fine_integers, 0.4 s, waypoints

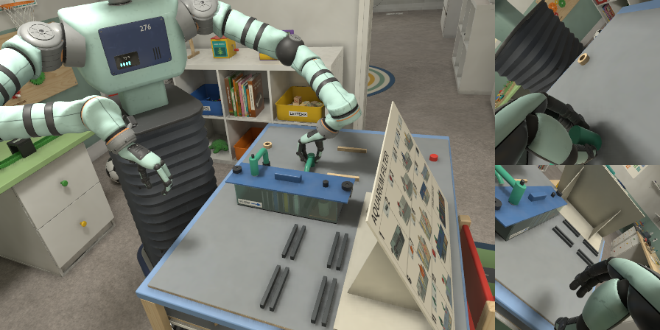R 461 -130 921, -1 -1 -100, 87 50 -1, 37, tips 12 14 104, 20 64 105, 5 64 105. L 442 339 792, 0 0 -100, 81 58 0, 15, tips 13 -23 105, 20 -52 106, 5 -50 105. Base. Camera 1160 -258 1364, -75 40 -52, 52 84 -11
46120,-13033,92128,-15705,-27175,122,3713,1225,1426,10410,2010,6403,10518,507,6396,10527,44204,33945,79248,-14363,-27894,26,1522,1314,-2325,10475,2026,-5163,10586,542,-5050,10548,0,0,0

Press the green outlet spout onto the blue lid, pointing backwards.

46153,-13032,92108,-15704,-27175,118,3695,1138,1428,10412,2046,6368,10518,566,6562,10460,44204,33945,79848,-14368,-27893,26,22,1408,-4081,9875,1831,-4215,10191,472,-4135,10127,38,-50,0
